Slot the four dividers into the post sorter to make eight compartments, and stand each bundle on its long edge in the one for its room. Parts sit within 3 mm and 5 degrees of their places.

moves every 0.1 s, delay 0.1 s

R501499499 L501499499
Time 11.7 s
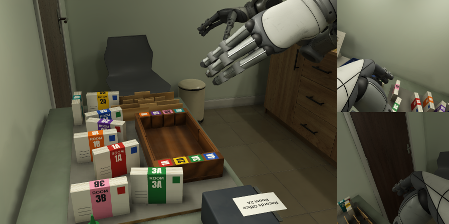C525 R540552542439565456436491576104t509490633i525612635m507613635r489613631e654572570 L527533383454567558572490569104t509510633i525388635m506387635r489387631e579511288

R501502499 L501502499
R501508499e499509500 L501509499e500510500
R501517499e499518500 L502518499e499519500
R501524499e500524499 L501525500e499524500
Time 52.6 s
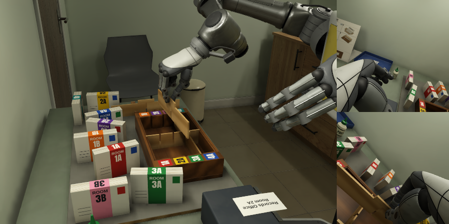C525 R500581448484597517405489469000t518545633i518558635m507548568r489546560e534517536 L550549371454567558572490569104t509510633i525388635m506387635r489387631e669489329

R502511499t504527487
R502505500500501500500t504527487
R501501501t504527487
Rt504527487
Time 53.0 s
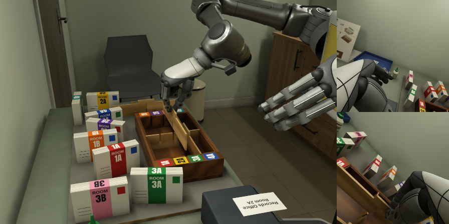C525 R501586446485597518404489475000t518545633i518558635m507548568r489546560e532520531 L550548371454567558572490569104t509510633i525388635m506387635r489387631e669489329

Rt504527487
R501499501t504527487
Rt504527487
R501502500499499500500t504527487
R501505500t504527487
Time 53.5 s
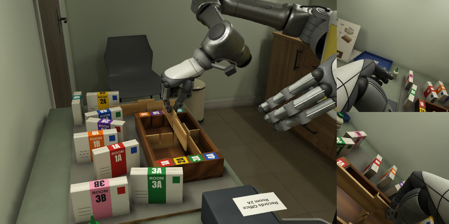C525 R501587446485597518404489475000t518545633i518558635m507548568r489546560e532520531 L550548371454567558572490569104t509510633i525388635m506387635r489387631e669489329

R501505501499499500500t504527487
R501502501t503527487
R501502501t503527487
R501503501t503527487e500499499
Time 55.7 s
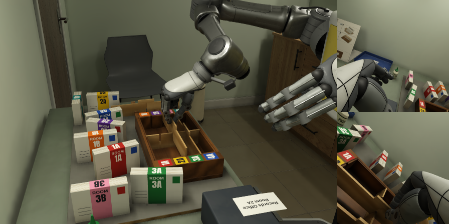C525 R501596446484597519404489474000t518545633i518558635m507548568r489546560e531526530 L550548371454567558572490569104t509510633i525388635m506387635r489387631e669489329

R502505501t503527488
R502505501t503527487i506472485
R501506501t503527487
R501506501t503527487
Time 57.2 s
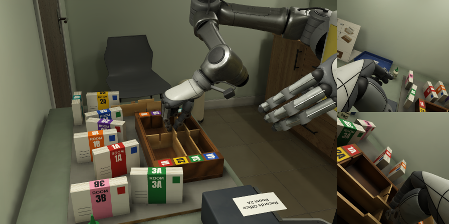C525 R501601446484597519404489474000t517544634i518559635m507548568r489546560e530530529 L550548371454567558572490569104t509510633i525388635m506387635r489387631e669489329

Rt500500499i500500499
Rt500499500i500501500
Rt499495500i499504500m500500501
Rt498490500i498509500m500501504r500498505
R501493501t499492500i499508500m500500505
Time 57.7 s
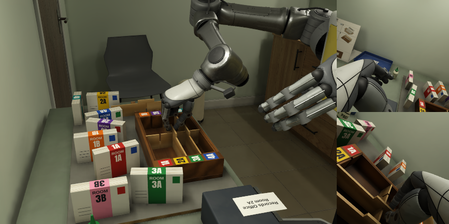C525 R501601446484597519404489474000t517539634i517563635m507548569r489546560e530530529 L550548371454567558572490569104t509510633i525388635m506387635r489387631e669489329

R501482502i499504500m500497506r500499506e502487502
R498475508500496500500m500498507r500499506e506480513
R493473518500489500500r500499506
R490478526500484500500m500501504
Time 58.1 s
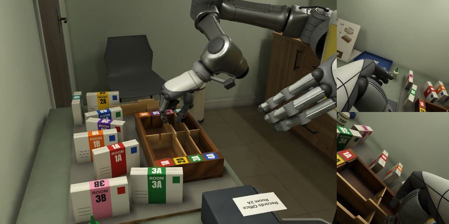C525 R500594448483597518405489470008t516533634i516569635m507546577r489544569e531525531 L550549371454567558572490569104t509510633i525388635m506387635r489387631e669489329

R489485528500481500500
R490492527501480500500
R489494525501480500500
R490496525501480500500m500500501e520495537
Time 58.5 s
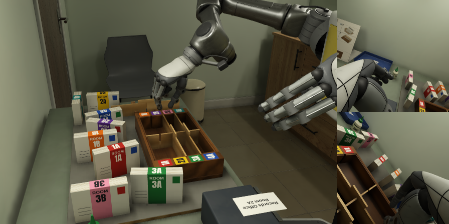C525 R495589458479597514417490446009t516533634i516569635m507547579r489543571e538522549 L550548371454567558572490569104t509510633i525388635m506387635r489387631e669489329

R490497526500481500500e521493534
R489497527500481500500e521493531
R489498526500480500500
R490499526501480499500
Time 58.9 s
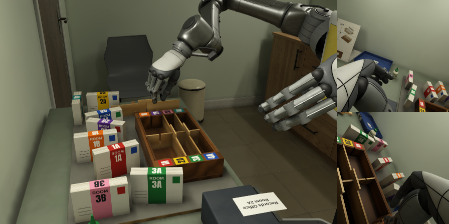C525 R490588468476597509435490425009t516533634i516569635m507547580r489543571e546519563 L550548371454567558572490569104t509510633i525388635m506387635r489387631e669489329

R490499526501480499500
R490500526501480500500
R490500525500480500500
R488500525500481500500e508468492
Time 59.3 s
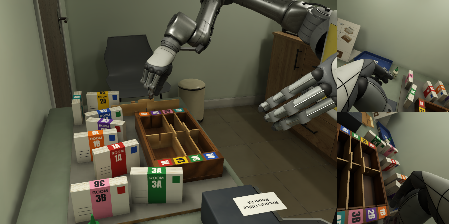C525 R486588478474597503459492409009t516533634i516569635m507547580r489543571e553513570 L550548371454567558572490569104t509510633i525388635m506387635r489387631e669489329

R488499523501483500500e503488497
R490501522502484500500
R492503523501482499500
R491504525501480500500
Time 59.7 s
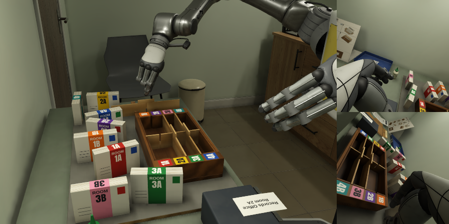C525 R481588488474597497482492402009t516533634i516569635m507547580r489543571e555509570 L550549371454567558572490569104t509510633i525388635m506387635r489387631e669489329

R491506524501479500500
R491508523501480500500
R490512523501481499500
R490515523501483499500
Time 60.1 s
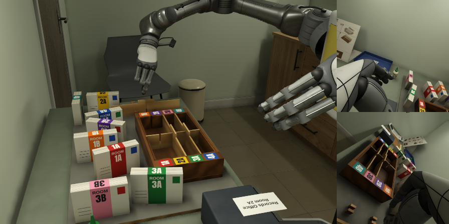C525 R477591497476597490511493401009t516533634i516569635m507547580r489543571e554523574 L550548371454567558572490569104t509510633i525388635m506387635r489387631e669489329

R493518517501489500500e491516493
R496517510501495500500
R500510503501498500500
R501503501
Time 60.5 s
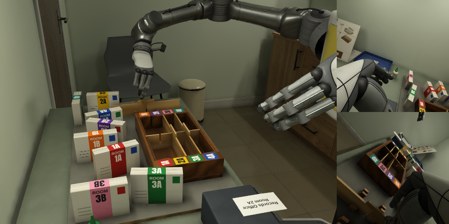C525 R474598503478597488524493403009t516533634i516569635m507547580r489543571e550531572 L550548371454567558572490569104t509510633i525388635m506387635r489387631e669489329

hold
hold
R501508501i500499500
R502516502t500503500i500496500
R502515502
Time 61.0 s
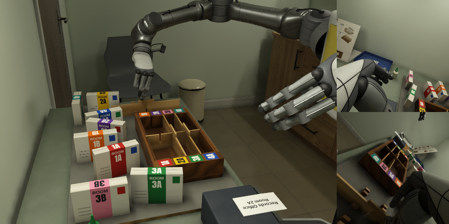C525 R474600503478597488525494403009t516533634i516569635m507547580r489543571e550532572 L550548371454567558572490569104t509510633i525388635m506387635r489387631e669489329

R501507501i500496500
Rt500503500i500496500
Ri500496500
Rt500503500i500495500
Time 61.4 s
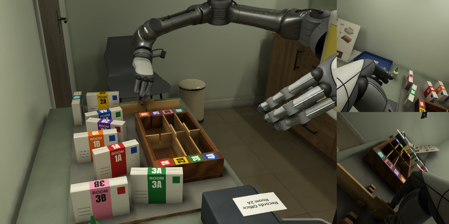C525 R474604504478597488525494403003t516536634i517564635m507547580r489543571e550534572 L550548371454567558572490569104t509510633i525388635m506387635r489387631e669489329

R501499500t500503500i500495500
Ri501495500
Rt501503501i501495500
Ri500497500
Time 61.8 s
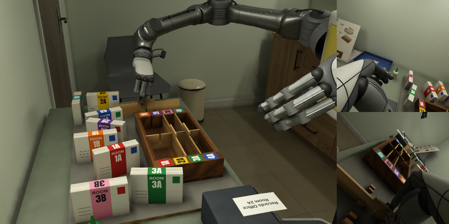C525 R474604504478597488525494403000t517539634i518558636m507547580r489543571e550534572 L550548371454567558572490569104t509510633i525388635m506387635r489387631e669489329

R501497500t500505498i501493497
R501488500t501516493i503482492m500500497r500500497
R501476499499501500500t503528487i505474486
R503464495499506500500t504532485i505475486m500500496r500500497e505478502
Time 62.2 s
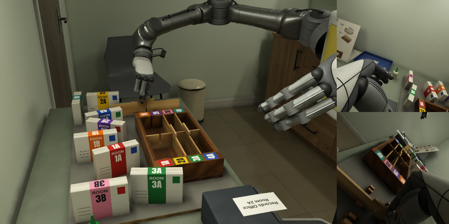C525 R474603504478597488525494403000t517538634i518553635m507547580r489543571e550534572 L550548371454567558572490569104t509510633i525388635m506387635r489387631e669489329

R505459490500512500500t505535484i506472485m500500497r500500497
R506463484500517500500t504533486m500500497r500500497
R507472481499519500500t504532486i506469484m500500497r500500497
R507480478499520500500t504530486i507468483m500500497r500501497
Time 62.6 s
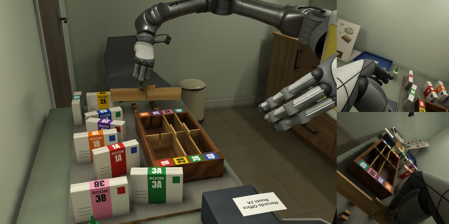C525 R475588500476597491510494401000t517542634i518556636m507547575r489543566e553523574 L550548371454567558572490569104t509510633i525388635m506387635r489387631e669489329

R508484476499521500500t504530486m500500497r500501497e506466493
R509486474499521500500t504531486m500500497r500501497e505461487
R509487473499520501500t504531486m500500497e503458480
R509490473499520501500t504531486m500500497r500501498e501462477
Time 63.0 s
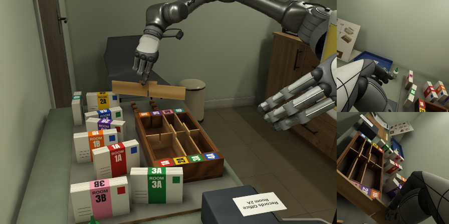C525 R478581491475597498481493402000t517542634i518555636m507547571r489544562e556509571 L550548371454567558572490569104t509510633i525388635m506387635r489387631e669489329

R510492473499519500500t504531486m500501498e497481484
R511495472498519499500t504531486r500502499e492502492
R510496472498520500500t504531486m500501499
R508496472498521501500t504531486
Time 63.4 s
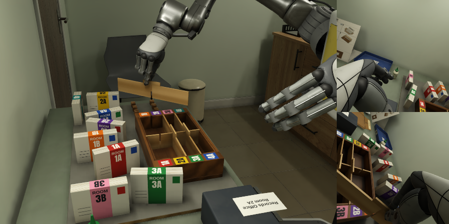C525 R481578479476597504455492411000t517542634i518555636m507548568r489546560e556500565 L550548371454567558572490569104t509510633i525388635m506387635r489387631e669489329

R508496471498521501500t504531485
R509497470498521501500t504531485
R509498470499520501500t504531485
R509499471499520500500t504531486e481499466
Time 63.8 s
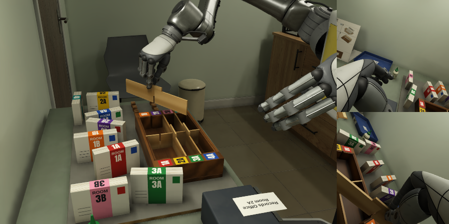C525 R485577467477597509431490428000t517542634i518556636m507549568r489547560e549506560 L550548371454567558572490569104t509510633i525388635m506387635r489387631e669489329

R509500471499520500500t504531486e482495461
R509502472499520500500t504531486
R509505472499520500500t504531485
R508510472499520500500t504531485
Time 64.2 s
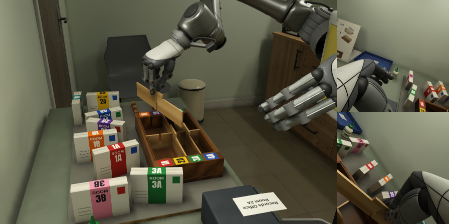C525 R488577455481597514414490451000t517542634i518556636m507549568r489547560e541505545 L550548371454567558572490569104t509510633i525388635m506387635r489387631e669489329

R508515473500518500500t504531485
R507518480500512500500t504531485
R504517490500506500500t504531485
R502512498t504531485
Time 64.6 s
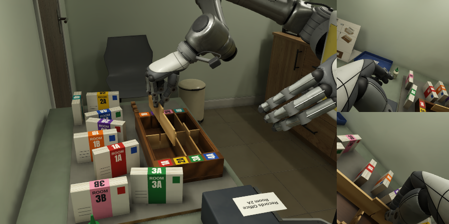C525 R491583445485597517404490473000t517542634i518556636m507549568r489547560e535508528 L550549371454567558572490569104t509510633i525388635m506387635r489387631e669489329

R502505500500501501500t504531485e498502495
Rt504531485e500498496
R501499500t504531485
Rt504531485
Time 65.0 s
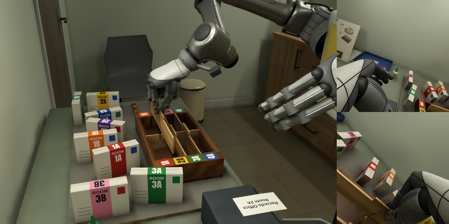C525 R491587444485597518404489476000t517542634i518556636m507549568r489547560e534509525 L550548371454567558572490569104t509510633i525388635m506387635r489387631e669489329

Rt504531485
Rt504531485
R500501501498500499500t504531485
R498503501496501499500t504531485
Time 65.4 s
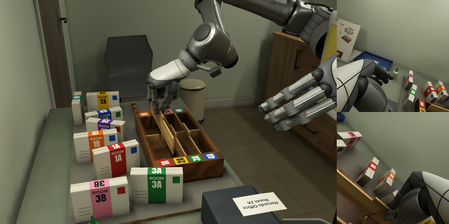C525 R491587444485597518404489476000t517542634i518556636m507549568r489547560e534509525 L550548371454567558572490569104t509510633i525388635m506387635r489387631e669489329

R498503501t504531485
R500502501498501500500t503531485
Rt503531485
R501500501t503531485
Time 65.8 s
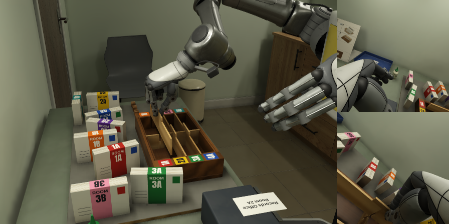C525 R491588443486598514403489477000t517542634i518556636m507549568r489547560e534511526 L550549371454567558572490569104t509510633i525388635m506387635r489387631e669489329

R501502501t503531485
R501503501t503531485
R501503501t503531485
R501502502t503531485
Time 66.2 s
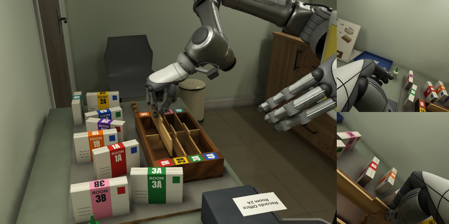C525 R491589443486598514403489477000t517542634i518556636m507549568r489547560e533512527 L550548371454567558572490569104t509510633i525388635m506387635r489387631e669489329

R501503502t503531485
R501504502t503531485
R501506501501500500500t503531485
R501507500501500501500t503531485
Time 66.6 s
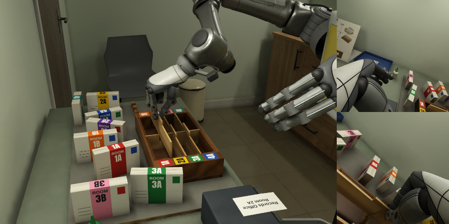C525 R491591444486598514403489477000t517542634i518556636m507549568r489547560e533513527 L550548371454567558572490569104t509510633i525388635m506387635r489387631e669489329

R502507500501500501500t503531485
R502506500501500501500t503531485
R502503500t503531485
R501501501t503531485
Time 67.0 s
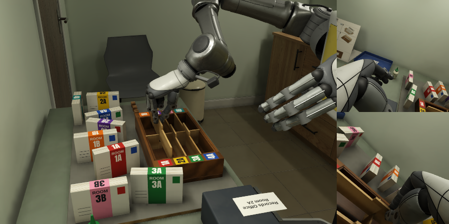C525 R491594443485598516403489477000t517542634i518556636m507549568r489547560e532515525 L550549371454567558572490569104t509510633i525388635m506387635r489387631e669489329

Rt503531485
Rt503531485
Rt503531485
R501500501t503531485
R501502500t503531485
R501504500t503531485
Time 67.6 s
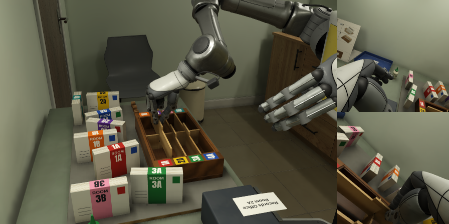C525 R491594443485598516403489477000t517542634i518556636m507549568r489547560e532516525 L550548371454567558572490569104t509510633i525388635m506387635r489387631e669489329

R501505501t503531485
R501505501t503531485
R502505501t503531485
R502505501t503531485
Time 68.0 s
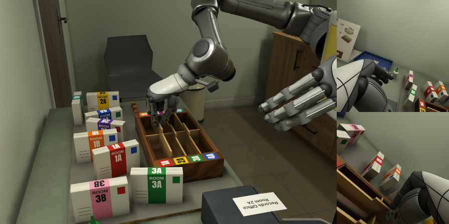C525 R491597443485598516403489477000t517542634i518556636m507549568r489547560e532517525 L550549371454567558572490569104t509510633i525388635m506387635r489387631e669489329

R501505501t503531485e499502497
R501505501t503531485
R501505501t503531485
R501505501t503531485
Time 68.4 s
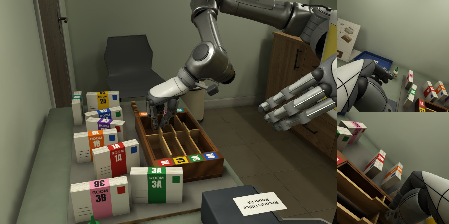C525 R491599443485598516403489477000t517542634i518556636m507549568r489547560e531518524 L550548371454567558572490569104t509510633i525388635m506387635r489387631e669489329

R501504501t503531485
R501502501t503531485
Rt503531485
Rt503531485
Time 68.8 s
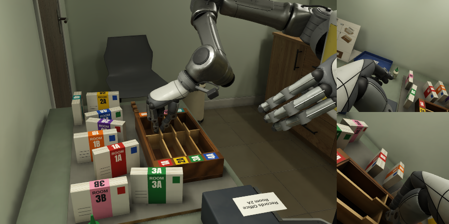C525 R491601443485598516403488477000t517542634i518556636m507549568r489547560e531520524 L550549371454567558572490569104t509510633i525388635m506387635r489387631e669489329

Rt503531485
Rt501518493i503481492
R501498501t500502500i500498500
Rt500499500i499500500
Ri498500500
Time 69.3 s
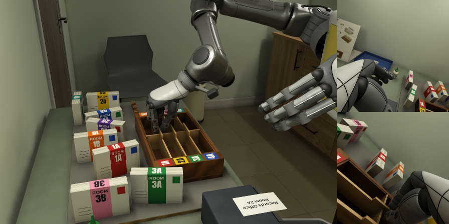C525 R491601443485598516403489477000t517541635i519557636m507549568r489547560e531520524 L550548371454567558572490569104t509510633i525388635m506387635r489387631e669489329

Rt500500499
Rt500500499i500501500
Rt499497499i499505499
Rt499492500i498514500m500499505r500498505
R501494501t498490500i498515498m500499506r500497507
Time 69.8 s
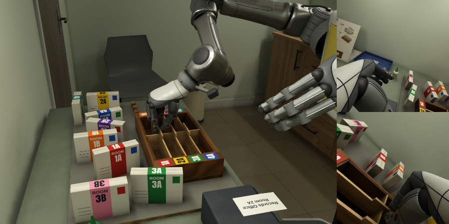C525 R491601443485598516403489477000t517539634i518558636m507549568r489547560e531520524 L550549371454567558572490569104t509510633i525388635m506387635r489387631e669489329

R500485502t498489500i499512499m500497506r500497507
R493477506t499490500i500508500m500499506r500499506
R480474515501500500500t499492500i500507500m500500505e507482511
R468476524503501499500t499496500m499501504
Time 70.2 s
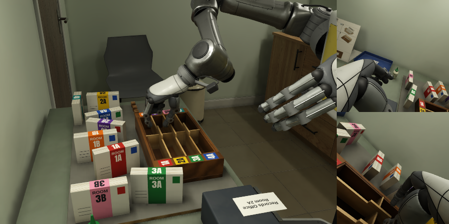C525 R490596444485598516403488477017t515526634i516574635m507546575r489543568e532517526 L550549371454567558572490569104t509510633i525388635m506387635r489387631e669489329

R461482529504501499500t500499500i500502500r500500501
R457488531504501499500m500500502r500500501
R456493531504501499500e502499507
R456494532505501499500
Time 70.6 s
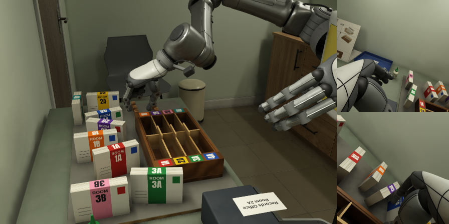C525 R475589455487597521403491478024t514523634i516579635m506547579r489544571e534512531 L550548371454567558572490569104t509510633i525388635m506387635r489387631e669489329

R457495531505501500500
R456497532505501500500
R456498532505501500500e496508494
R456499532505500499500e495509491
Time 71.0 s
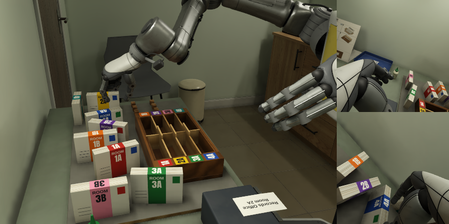C525 R456587468489596527402495479024t514523634i516579635m507547580r489544571e534513532 L550548371454567558572490569104t509510633i525388635m506387635r489387631e669489329

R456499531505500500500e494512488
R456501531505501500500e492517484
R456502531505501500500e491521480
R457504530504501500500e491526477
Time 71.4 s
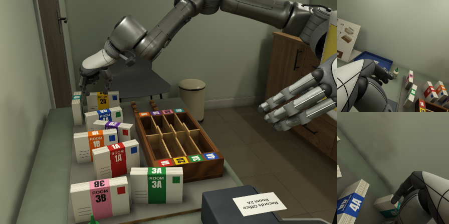C525 R438587481491594534402498479024t514523634i516579635m507547580r489544571e532518527 L550549371454567558572490569104t509510633i525388635m506387635r489387631e669489329

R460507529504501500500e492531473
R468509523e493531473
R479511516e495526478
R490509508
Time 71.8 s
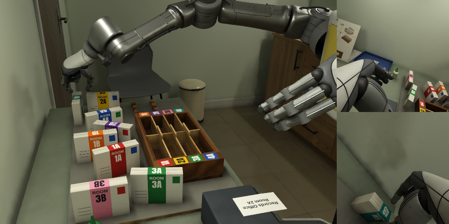C525 R421590492493592539402501481024t514523634i516579635m507547580r489544571e529528517 L550549371454567558572490569104t509510633i525388635m506387635r489387631e669489329

R497505504
hold
hold
hold
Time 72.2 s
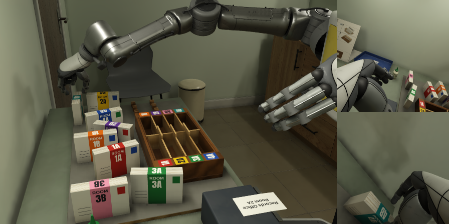C525 R418592495493592539402500481024t514523634i516579635m507547580r489544571e528532514 L550548371454567558572490569104t509510633i525388635m506387635r489387631e669489329

hold
R503510501t500501500i500499500
R503518501501499501500t501504500i500496500
R503517502
